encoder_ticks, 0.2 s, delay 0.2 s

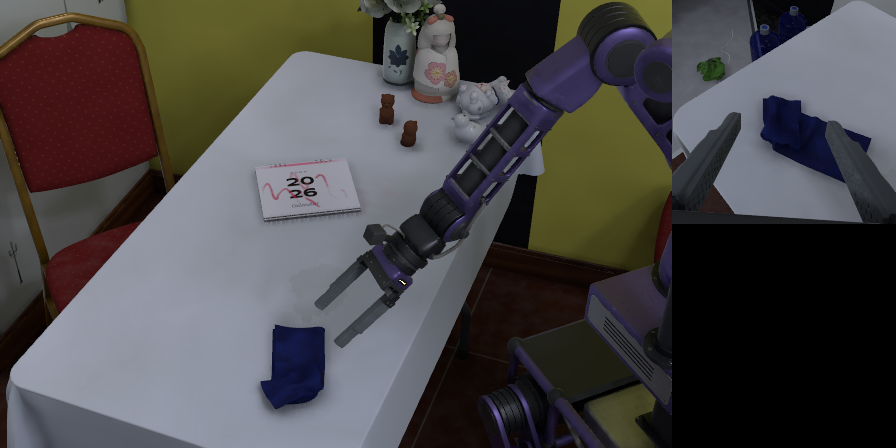R joints -71 30 2 117 145 20 23, 158 599 890, 3 77 -64, 100 -5 -1, 80. Torso joints 45. Camera -931 1037 2003, 73 -30 -62, -39 -92 -1
1242,2390,2070,3378,3697,2270,2315,80,45

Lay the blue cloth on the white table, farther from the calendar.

done
